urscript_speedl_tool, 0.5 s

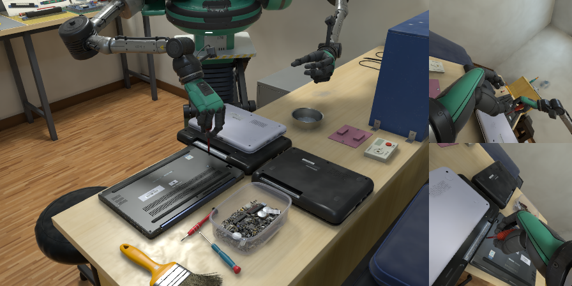R -28 489 883, -13 99 3, 75 12 -66, 9, tips 16 33 124, 24 58 125, 6 56 125, -10 43 56, -22 42 51. L 239 377 1042, -89 2 -46, -46 3 89, 42, tips 15 -18 124, 23 -75 126, 6 -75 125, -10 -40 66, -21 -39 60. Base. Camera 584, -1 51 86, 100 2 0

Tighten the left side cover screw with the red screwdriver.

speedl(in_tool([-0.003, -0.002, 0.001, 0.11, 0.20, 1.63]), a=5) # right
rq_move(253) # right
set_thumb([0.000, 0.000, 0.000]) # right
set_index([0.000, 0.000, 0.000]) # right
set_middle([0.000, 0.000, 0.000]) # right
set_ring([0.000, 0.000, 0.000]) # right
set_little([0.000, 0.000, 0.000]) # right
speedl(in_tool([0.000, 0.000, 0.000, 0.00, 0.00, 0.00]), a=5) # left
rq_move(143) # left
set_thumb([0.000, 0.000, 0.000]) # left
set_index([0.000, 0.000, 0.000]) # left
set_middle([0.000, 0.000, 0.000]) # left
set_ring([0.000, 0.000, 0.000]) # left
set_little([0.000, 0.000, 0.000]) # left
set_base([0.000, 0.000, 0.000])
